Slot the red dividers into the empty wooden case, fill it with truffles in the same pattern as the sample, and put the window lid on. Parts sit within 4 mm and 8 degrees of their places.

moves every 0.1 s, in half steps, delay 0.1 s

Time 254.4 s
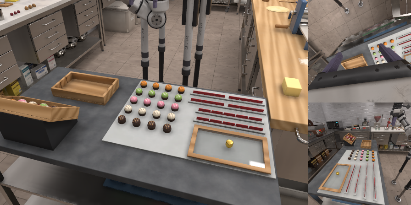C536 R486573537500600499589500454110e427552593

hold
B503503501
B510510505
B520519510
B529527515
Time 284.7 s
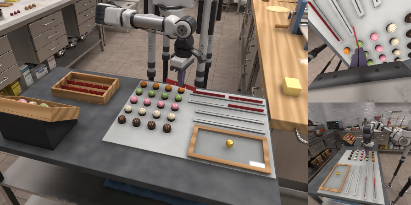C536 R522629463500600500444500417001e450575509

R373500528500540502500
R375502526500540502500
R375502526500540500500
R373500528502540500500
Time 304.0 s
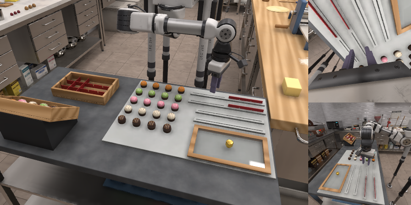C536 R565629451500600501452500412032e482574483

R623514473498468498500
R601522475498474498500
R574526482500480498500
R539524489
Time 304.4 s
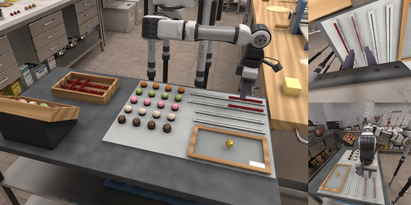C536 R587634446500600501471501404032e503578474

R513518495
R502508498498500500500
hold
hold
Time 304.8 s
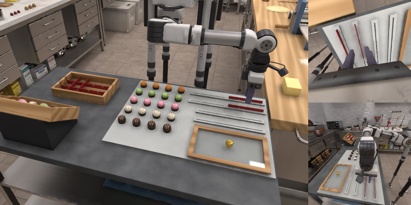C536 R589636446500600500472500404032e505579474

hold
hold
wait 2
R500514498500500500484
R500528498
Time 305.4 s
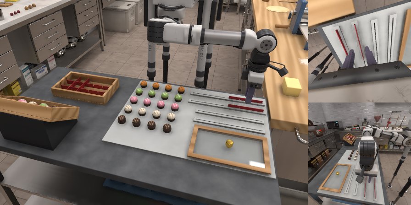C536 R589636446500600500472500404032e505579474

R502542500500498500500
R502548500
R500538498
R500520498
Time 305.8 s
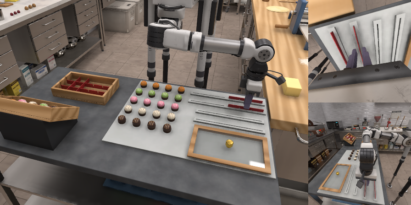C536 R589645445500600500473500404016e505583473

R500508500
hold
hold
R500500500500500500484
hold
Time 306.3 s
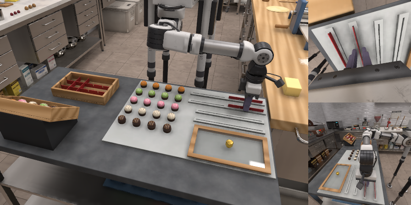C536 R589647445500600500473500404016e505584472

hold
hold
hold
hold
R500488500
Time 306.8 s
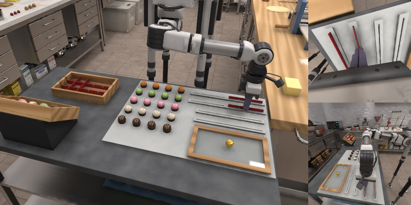C536 R589647446500600500473500404001e505584472

R496472501
R484450503
R465436508502502500500
R430438516500516500500
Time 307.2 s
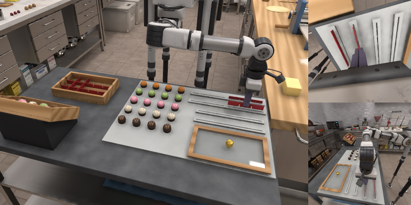C536 R587639446500600500472500404001e501579474

R397450523500530500500
R381468526500536500500e390480549
R375484528502536500500e391492555
R373494528502536500500
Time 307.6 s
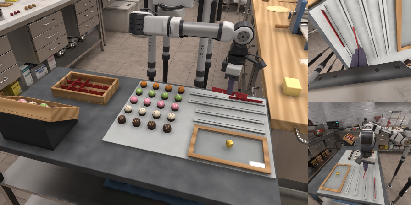C536 R568630450500600499455499411001e484574481

R373498528500538502500
R373500528502538502500
R373502528502536500500
R371502529500536500500
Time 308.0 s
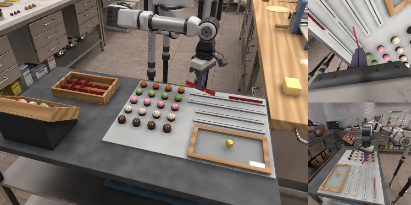C536 R541629457500600500432500426001e461573497

R371500529500538502500
R373500528502538502500
R373502528502536500500e441514605
R374502530500536500500e452516605
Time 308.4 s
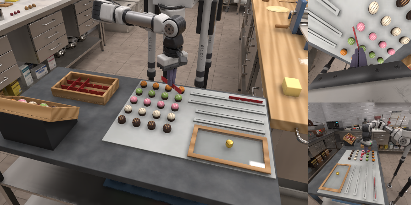C536 R513629463500600500415500448001e444573520

R374500530500536502500e461512603
R373500528502536502500
R373500528502536500500
R373500528500536500500
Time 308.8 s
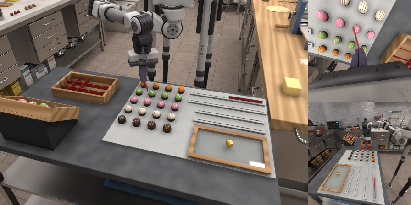C536 R485629469500600500404500473001e435577543

R374500530500536502500
R374502530500536502500
R375506528500536502500
R379512527500536502500
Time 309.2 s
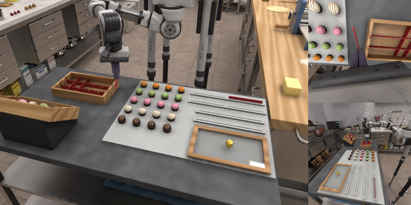C536 R457629476501600500400501501001e433579561

R387516525500534502500
R412522520500524502500
R441528513500514502500
R469524507
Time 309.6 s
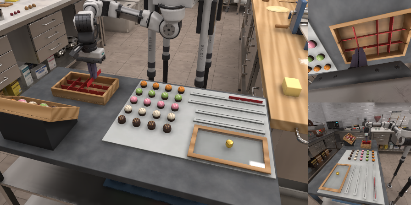C536 R433633481501600500403500524001e433581569

R490514502500502500500
R498506500
hold
hold
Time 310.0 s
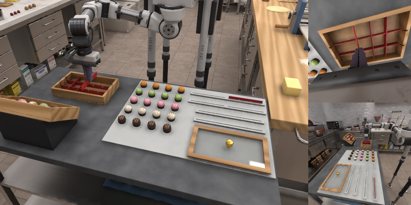C536 R429636482500600500404500527001e432583570

hold
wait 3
R500502500
R500504498
R500508498
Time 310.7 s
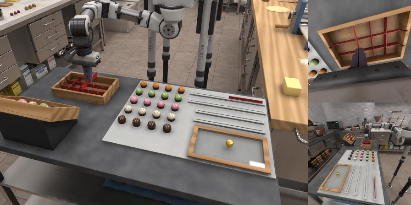C536 R429637482500600500404500527001e432583570

R500510500
R500510500
R500510500
R500512500
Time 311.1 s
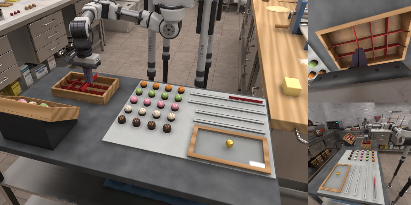C536 R429638482500600500404500527001e432584570

R500512500
R500510500
R500510500
R500510500
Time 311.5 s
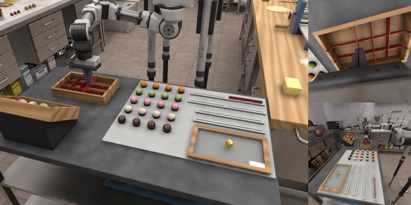C536 R429641482500600500404500527001e432585570

R500510500
R500510500
R500510502
R500510502
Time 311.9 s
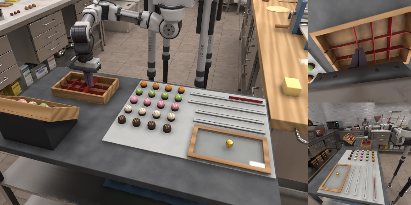C536 R429643482500600500404500527001e432586571

R500512500
R500512500
R500510500
R500508500
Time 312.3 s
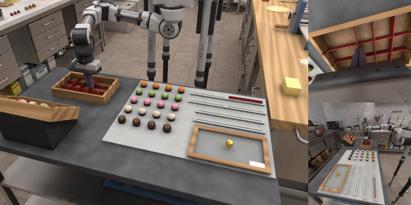C536 R429646482500600500404500527001e432587571

hold
hold
hold
R500500500500500500512
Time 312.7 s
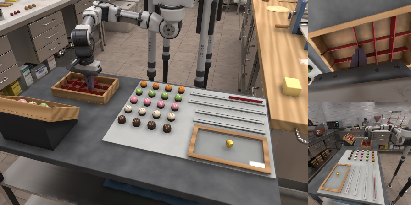C536 R429646482500600500404500527001e432588571

hold
hold
hold
hold
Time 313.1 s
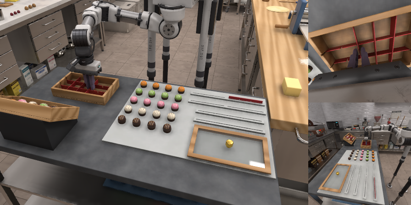C536 R429646482500600500404500527013e432588571

hold
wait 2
R500486500
R502468500
R518444496500494500500
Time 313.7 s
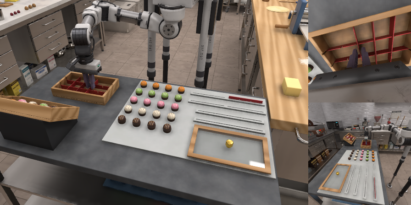C536 R429644482500600500404500527013e432587571

R539430493500488500500
R575440489500478500500e505474485
R605458485500470500519e502482473
R621476483500466500500
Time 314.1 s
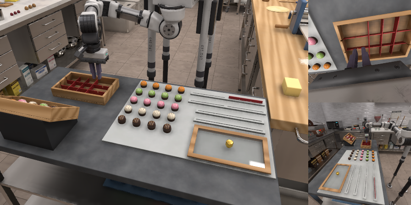C536 R442632480500600500401500515013e433581569

R625488482500464500500
R628496484500464498500
R628500484502466498500
R627502482502466498500
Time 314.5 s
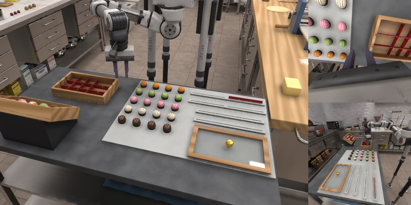C536 R472629476499600500401500485032e433577556

R627500482500466498500
R627500482500466500500
R627500482500466500500
R627500482500464498500
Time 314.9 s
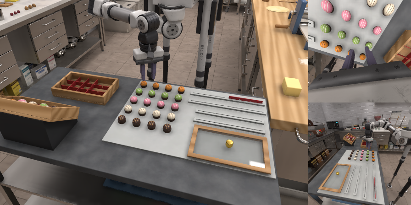C536 R500629472499600500408499460032e438574535

R628500484500466498500
R628500484500466498500
R627500482500466498500
R627500482500466498500
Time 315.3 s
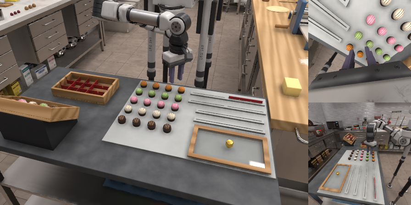C536 R525629469500600500420500440032e446571517

R628500484500466500500
R628500484500466500500
R628500484500466498500
R625500482500464498500e600510425
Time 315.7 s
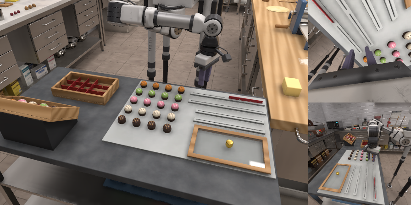C536 R553629466499600501439500421032e466569495

R625504482498464498500e608514431
R625508482498466498500
R617514484500468498500
R595522487500474498500
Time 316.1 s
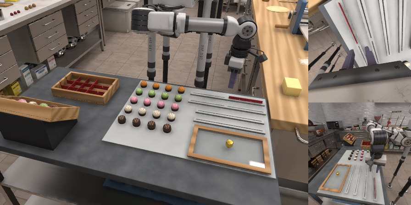C536 R580630462500600500462500408032e490571480

R568528491500482500500
R536524494498490500500
R513516495
R502508498500500498500
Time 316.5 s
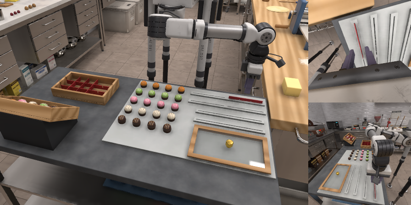C536 R593636460499600500473500404032e505575474

hold
hold
hold
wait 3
R502512500500500500484
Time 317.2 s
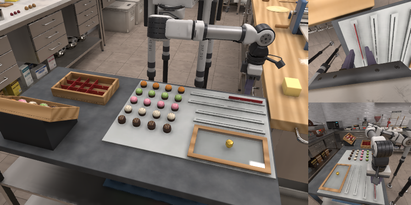C536 R593636460500600500473500404032e505576474

R502526500
R504540499
R504546499
R502538500
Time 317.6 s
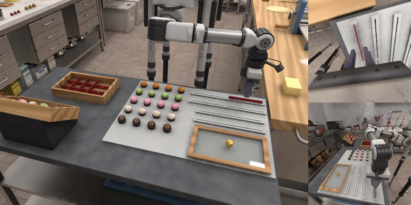C536 R593641460500600500473500404018e505578474

R502522500
hold
R500502500
R500500500500500500484
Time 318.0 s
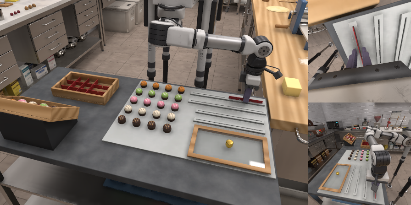C536 R594647460500600500473500404016e506581473

hold
hold
hold
hold
hold
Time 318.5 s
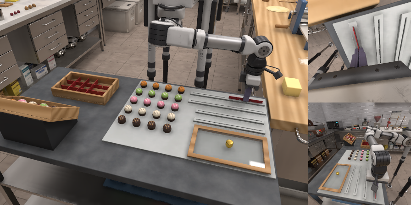C536 R594647460500600500473500404001e506581473

hold
hold
R500488500
R498472500
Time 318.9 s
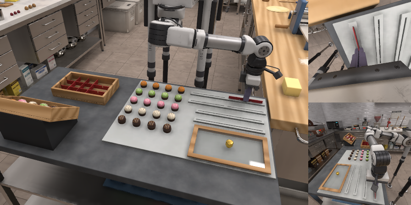C536 R594646460500600500473500404001e506580473

R484450502
R462434504500504500500
R426438508500518500500
R392452514500532500500
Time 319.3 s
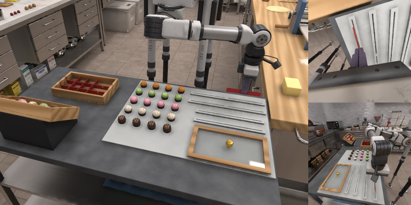C536 R588635461500600500470500405001e502576475

R374470516500538500500e385482552
R370484516502540500500e382518551
R368494515502540502500e384530557
R368498515500540502500e389516572
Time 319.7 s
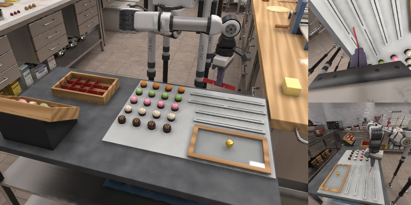C536 R561629464501600500444500417001e478573485

R367500517500540502500
R366502515502540502500
R366502515502540500500
R368500515500542500500
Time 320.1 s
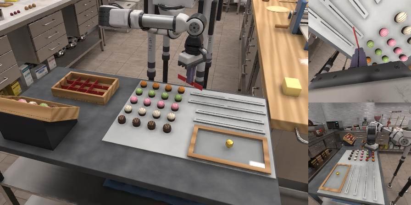C536 R532629467500600500422500437001e454575504

R369500517500540502500
R369502517500540502500e447498614
R366502515500540500500e458498616
R366500515500540500500e469506607
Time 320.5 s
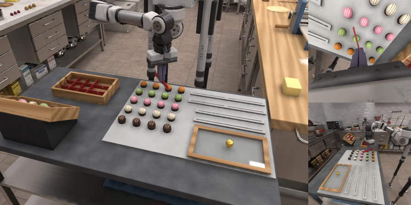C536 R503629471500600500407500464001e439577529

R369500517502540502500
R369500517502540502500
R369502517500538502500
R370504516500538502500
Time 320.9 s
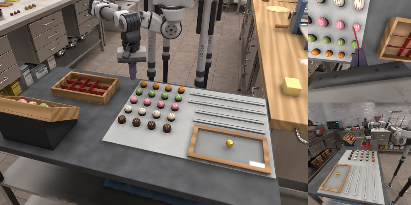C536 R474629475501600500400501494001e433579551

R372510516500540502500
R378516515500538502500
R402524511500528500500
R432528507500518502500
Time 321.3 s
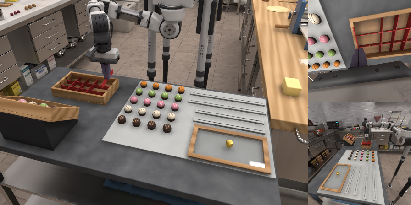C536 R447632478501600500403500522001e432581564

R466524503
R488516501
R498506500498500500500
R500502500
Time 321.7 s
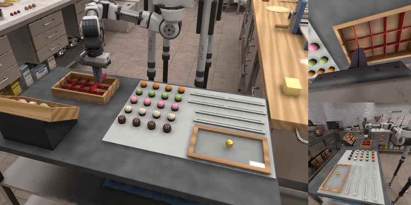C536 R440636479500600500404500528001e432584567

hold
hold
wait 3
R500502498
R500504498
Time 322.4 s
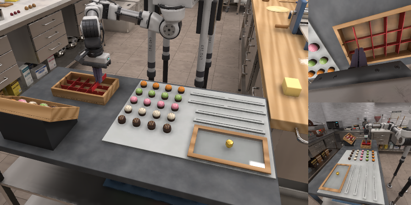C536 R440636479500600500404500528001e432584567

R502508498
R502510498
R500510500
R500510500
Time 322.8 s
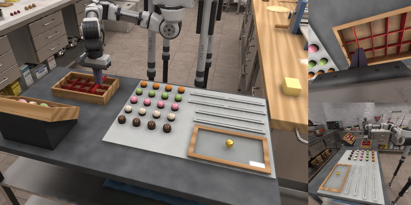C536 R440638478500600500404500528001e432584567

R500512500
R500512500
R500510500
R500510500
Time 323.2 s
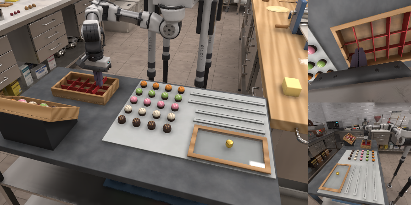C536 R441640479500600500404500528001e432586567

R500510500
R498510500
R498510500
R500510500
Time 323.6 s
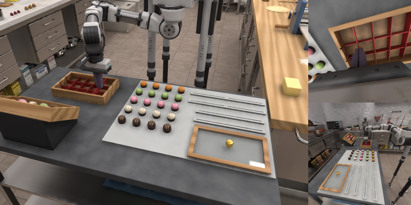C536 R440643479500600500404500528001e431587567

R502510500
R500510500
R500510500
R500510500
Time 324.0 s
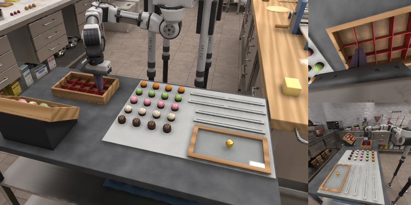C536 R440645479500600500404500528001e431588567

R500508500
hold
R500502500
hold
hold
